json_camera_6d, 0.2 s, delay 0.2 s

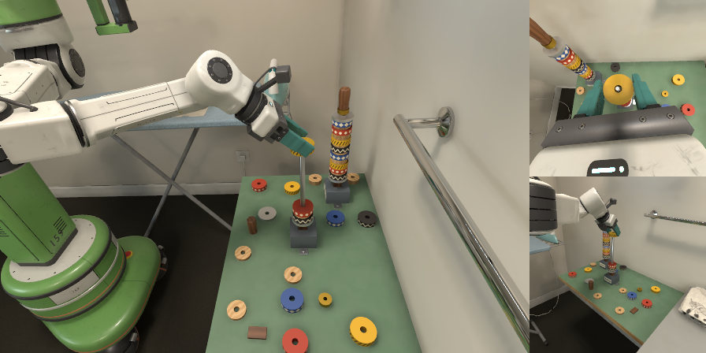R 80 -74 608, 78 44 45, 11 61 -79, 50. Base. Camera 640, -9 -78 -62
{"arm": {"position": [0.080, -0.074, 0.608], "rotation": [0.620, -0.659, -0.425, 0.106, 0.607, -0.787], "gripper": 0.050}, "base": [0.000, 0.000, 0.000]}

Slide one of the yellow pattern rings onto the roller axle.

{"arm": {"position": [0.085, -0.033, 0.641], "rotation": [0.620, -0.659, -0.427, 0.103, 0.607, -0.788], "gripper": 0.040}, "base": [0.000, 0.000, 0.000]}
